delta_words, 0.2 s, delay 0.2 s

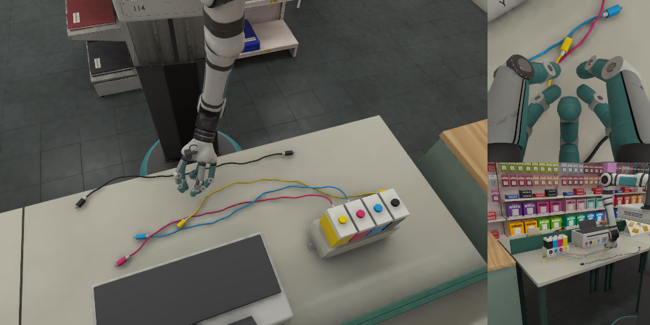R -126 832 425, -24 68 -70, -37 60 71, 30, tips 0 -29 147, 27 -9 146, 11 15 147, 13 -17 93, -17 -5 146. Camera 897, 3 85 53, 100 -4 0

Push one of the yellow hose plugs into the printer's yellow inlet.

R left 3 down 4 near 12 ccw 1 tipright 1 open 1t500501499i500500500m500500500r500500500l500500500
